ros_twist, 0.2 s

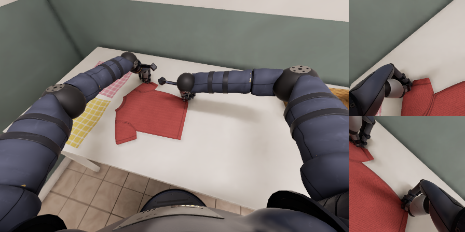R 613 -102 16, 0 0 -100, 95 -31 0, 0, tips 16 38 125, 22 51 126, 6 50 126, -13 47 121, -28 49 109. L 760 94 16, 0 0 -100, -95 31 0, 0, tips 14 -45 124, 22 -53 126, 4 -46 124, -12 -47 121, -28 -49 109. Base. Head -5 55. Camera 121 -6 559, 57 -5 -82, -9 -100 0

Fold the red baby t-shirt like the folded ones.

right_twist: {linear: {x: 0.000, y: 0.000, z: 0.000}, angular: {x: 0.00, y: 0.00, z: 0.00}}
right_gripper: {position: 0.000}
right_thumb: {thumb_x: 0.000, thumb_y: 0.000, thumb_z: 0.000}
right_index: {index_x: 0.000, index_y: 0.000, index_z: 0.000}
right_middle: {middle_x: 0.000, middle_y: 0.000, middle_z: 0.000}
right_ring: {ring_x: 0.000, ring_y: 0.000, ring_z: 0.000}
right_little: {little_x: 0.000, little_y: 0.000, little_z: 0.000}
left_twist: {linear: {x: 0.000, y: 0.000, z: 0.004}, angular: {x: 0.00, y: 0.00, z: 0.00}}
left_gripper: {position: 0.000}
left_thumb: {thumb_x: 0.000, thumb_y: 0.000, thumb_z: 0.000}
left_index: {index_x: 0.000, index_y: 0.000, index_z: 0.000}
left_middle: {middle_x: 0.000, middle_y: 0.000, middle_z: 0.000}
left_ring: {ring_x: 0.000, ring_y: 0.000, ring_z: 0.000}
left_little: {little_x: 0.000, little_y: 0.000, little_z: 0.000}
cmd_vel: {linear: {x: 0.000, y: 0.000}, angular: {z: 0.00}}
head: {pan: 0.00, tilt: 0.00}
